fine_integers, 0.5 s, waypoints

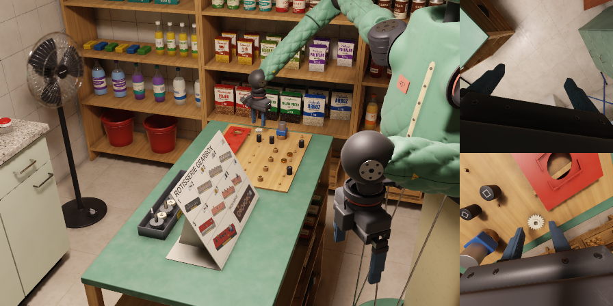R 337 -780 58, -1 0 -100, 50 -86 -1, 45. L 694 579 488, 0 0 -100, 0 100 0, 110. Base. Camera 1138 1199 1135, -27 -82 -50, -94 33 -3
33663,-77995,5791,-30276,-8191,68,4491,69397,57884,48825,4,-31409,-12,11000,0,0,0

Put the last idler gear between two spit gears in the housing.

33564,-77827,2395,-30300,-8201,84,4491,69451,57879,48682,7,-31387,-4,11000,-2,-2,-4
